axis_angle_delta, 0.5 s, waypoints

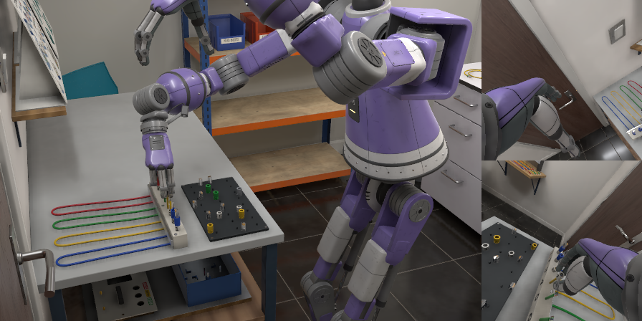R 518 -50 84, 0 0 -100, 15 99 0, 18, tips 15 30 125, 23 63 125, 6 64 125, -10 40 63. L 536 209 497, 0 0 -100, -100 0 0, 96, tips 15 12 123, 21 -106 124, 4 -106 125, -13 -107 122. Base. Camera 765 1156 773, -31 -84 -45, -94 35 -1

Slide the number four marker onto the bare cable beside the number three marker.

right position: 0.0 0.0 0.0; rotation: -0.01 0.00 -1.00 29.5; gripper: 1.9; thumb: 0.0 0.0 0.0; index: 0.0 0.1 0.0; middle: 0.0 0.1 0.0; ring: 0.0 0.0 0.4
left position: 0.0 0.0 0.0; rotation: 0.80 0.55 0.21 0.2
base: 0.1 0.0 0.0
